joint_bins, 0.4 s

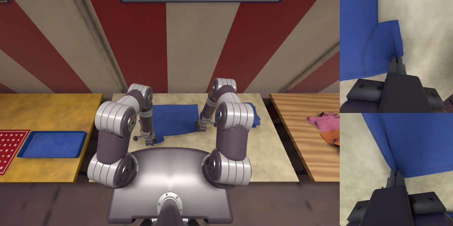R joints 6 60 35 88 1 -3 -96, 376 -222 14, 1 0 -100, 100 -1 1, 5. L joints -15 50 54 92 1 -15 -76, 278 132 14, -1 1 -100, -100 -1 1, 4. Torso joints 855. Base. Head 0 60. Camera 8 -1 914, 50 0 -87, 0 -100 0

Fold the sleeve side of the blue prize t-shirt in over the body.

128 121 129 134 127 128 129 17 129 108 127 145 128 131 127 17 128 128 128 128 128 128
